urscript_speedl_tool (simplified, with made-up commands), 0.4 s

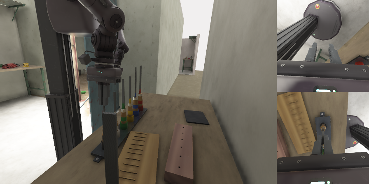R -121 173 463, -4 99 -10, -94 0 34, 5. L -190 223 1014, -20 96 -22, 98 21 5, 30. Base. Camera 379, 1 28 96, 100 -2 0

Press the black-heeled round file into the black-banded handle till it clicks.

right: speedl(in_tool([-0.001, -0.001, 0.008, 0.00, 0.00, 0.00]), a=5)
right: rq_move(194)
left: speedl(in_tool([0.000, 0.000, 0.000, 0.00, 0.00, 0.00]), a=5)
left: rq_move(186)
set_base([0.000, 0.000, 0.000])
